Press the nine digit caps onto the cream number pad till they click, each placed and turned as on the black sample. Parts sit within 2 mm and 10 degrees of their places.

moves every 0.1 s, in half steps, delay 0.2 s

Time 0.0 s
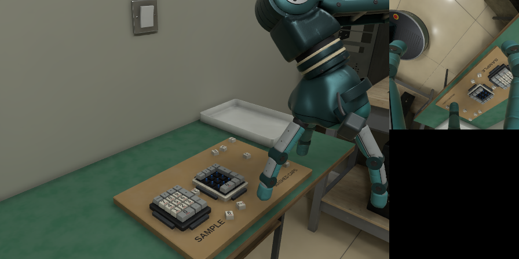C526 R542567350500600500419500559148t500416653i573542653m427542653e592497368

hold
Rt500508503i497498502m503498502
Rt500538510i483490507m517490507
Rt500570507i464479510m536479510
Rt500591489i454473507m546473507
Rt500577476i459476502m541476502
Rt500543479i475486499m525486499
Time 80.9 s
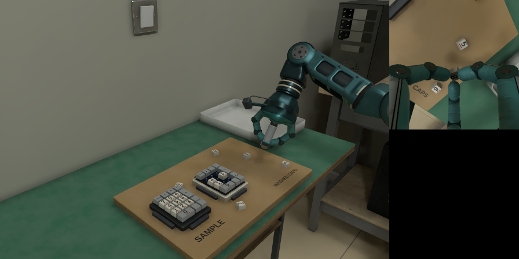C526 R547606448477595520534489594015t500484636i513508637m486508637e608561403

R458500481545424505500
R456500481548426501500
R455498479548426497500
R455496477547426493500
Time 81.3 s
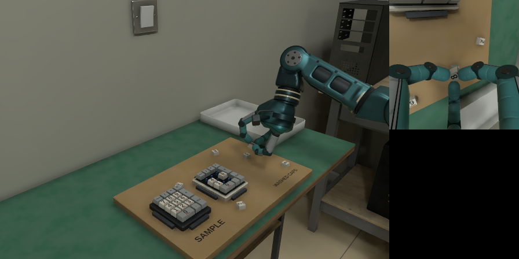C526 R538605445457585529483461590015t500484636i513508637m486508637e608561400

R457496477547426487500
R459498474546426481500
R463500474544428475500
R465502472539428470500
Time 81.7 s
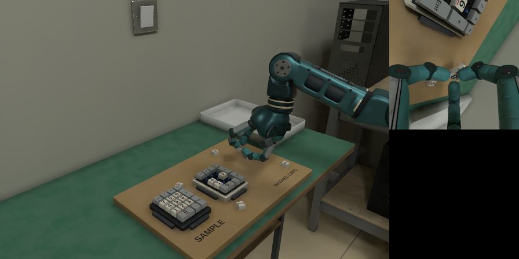C526 R528604440444577531442438552015t500484636i513508637m486508637e606561398

R467502472534428464500
R467502473532426460500
R471502473526426459500
R473502473521428457500
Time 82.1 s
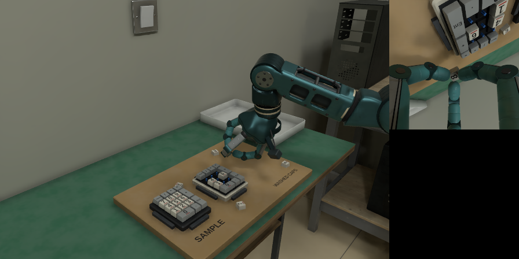C526 R521605434446581524416445497015t500484636i513508637m486508637e598560398

R475502473517428456500
R477502474513426454500
R477504474507424453500
R477508474503424455500
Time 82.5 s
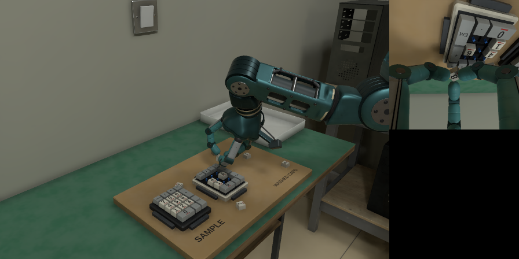C526 R516606429463592514420476446015t500484636i513508637m486508637e587557397

R479510478500430460500
R484510482496440468500t500507495
R489510487496456478500
R495510491497472488500
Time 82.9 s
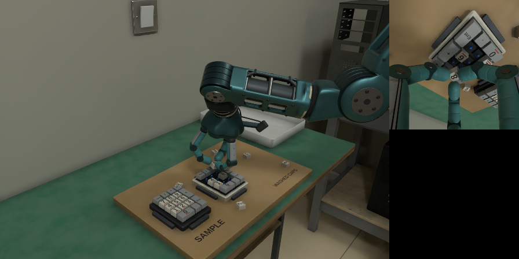C526 R512607423489599504455498411015t500484636i513508637m486508637e576551397

R497506494499486494500
R500504498
hold
hold
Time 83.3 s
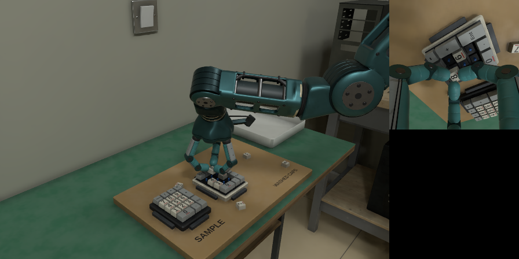C526 R511609421500600500476500403015t500484636i513508637m486508637e572549396

hold
R500504502t500506496i489494491
R498508502498502502500t500504497i491495493m509495492
R498512500t500503498i493496495m508496494
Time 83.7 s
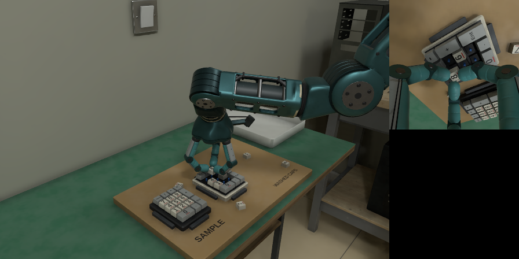C526 R511609421500600500477500403015t500484636i513508637m486508637e572549396

R500514500t500502499i494497496m506496495
R500510500i495497496m505497496
R500506500t500501499i496498497m504498497
Rt500501500i499499499m501499499
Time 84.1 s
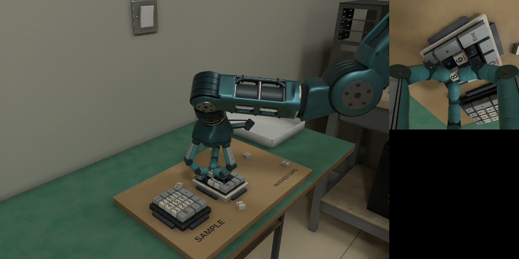C526 R510612421499600500476499403015t500484636i513508637m486508637e572549397

Rt500499500i501500500m499500500
Rt500498500i501501500m499501500
Ri502501500m498501500
hold
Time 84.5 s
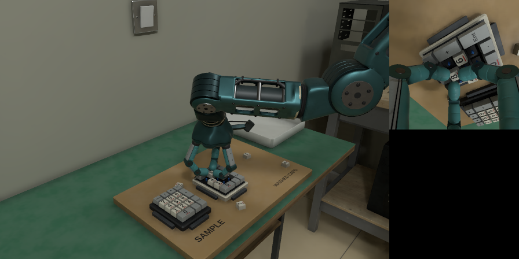C526 R510612421499600500476499403015t500484636i514508636m486508637e572549397

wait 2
R500496498
R502492496502500498500t500503500i497499500m503498500
Rt500505500i496497500m505497500
Rt500505500
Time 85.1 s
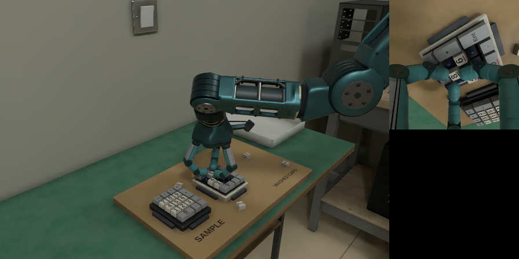C526 R510612421499600500476499403019t500482636i515509637m484509637e572549397

Rt500504500i495497500m505497500
Rt500501499i497499498m503498498
Rt500507495i490494492m510494492
Rt500501500i498499499m502499499
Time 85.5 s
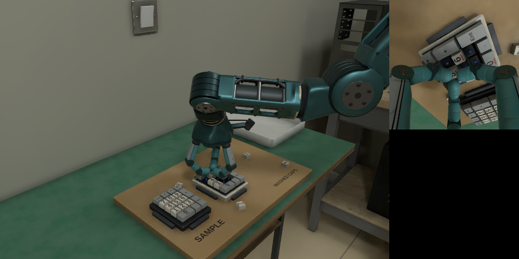C526 R511611421500600500476500403008t500488636i511506637m489506637e572549396

R500508500t500505497i492495495m508496495
R500514500t500499502i501500502m499501502
R500520500t500502499i495497497m505497497
R500520500t500499502i501500501m499501501
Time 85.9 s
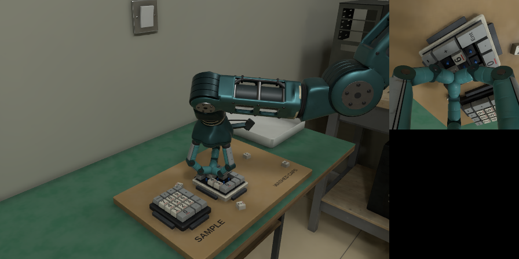C526 R511612421500600500476500403001t500491635i508505635m493504635e571549396

Ri501500502m498501502
R500516500t500498502i501500501m499500501
R500504500t500501500i497498499m503498499
R500492500t500502499i495497497m505497497
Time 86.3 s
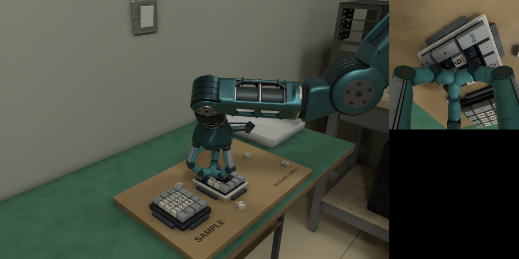C526 R511613421500600501476501403001t500491635i508505635m493504635e571548396

R500486500t500499500i499499499m501500499
R500482500t500492501i506503500m494504500
Rt500487503i511506502m488507502
R502494500t500490501i510506502
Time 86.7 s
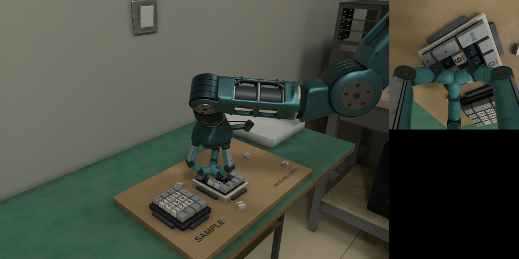C526 R510612421500600500476500403000t500491635i508504635m493504635e572549396

hold
hold
R501498510500494500500t500499500
R502494522500488500500
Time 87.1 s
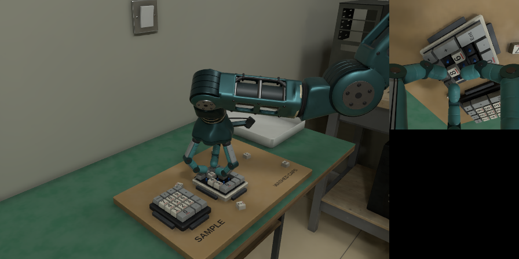C526 R511610421500600500476500403024t500479637i517510636m483510636e572549396

R507494542500478500500
R506498558500466500500
R510500575500458500500
R511500585500452500500
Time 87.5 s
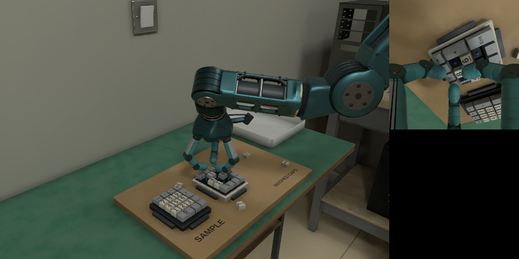C526 R511609425500600500484500401027t500478636i519511637m482511637e573550398

R512500591500450502500
R512502589500450502500
R511502581500454502500
R508502572500460500500
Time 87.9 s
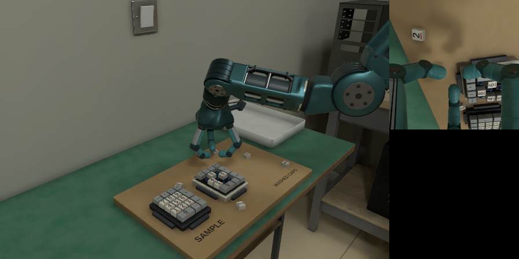C526 R513609442501600500516500401027t500478636i519511637m482511637e578552404

R506504550500472500500
R504506532502482502500
R503506512
R502506504500498500500
